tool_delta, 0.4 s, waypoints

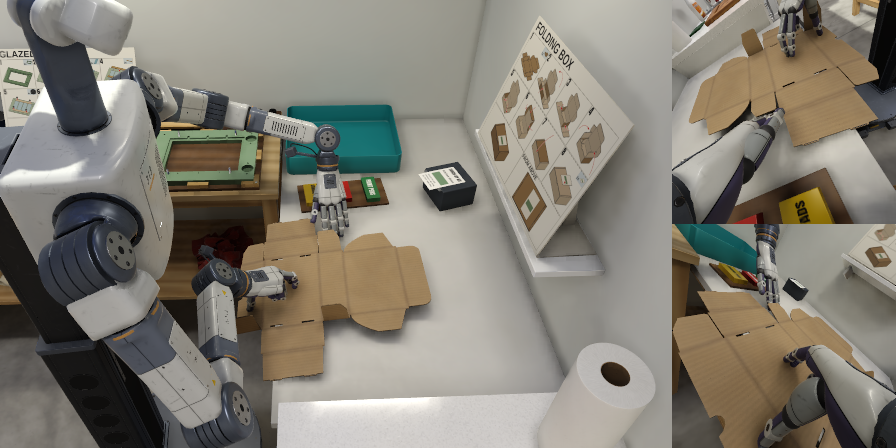R -150 1042 854, 11 98 17, 84 -18 52, 96, tips 15 -13 122, 24 106 124, 6 107 124, -10 40 66, -22 39 60. L -35 1043 1154, -14 98 13, -24 -16 96, 28, tips 56 -104 74, 26 -141 100, 4 -153 102, -18 -145 97, -39 -120 88. Base. Camera 1854, 1 68 73, 100 -1 0

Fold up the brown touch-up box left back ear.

R499503500527500502500t499502501i500500500m500499501r500500500l501500500 L499500500500500500501t501500500i501498497m500500500r500500500l500498497 B500500500
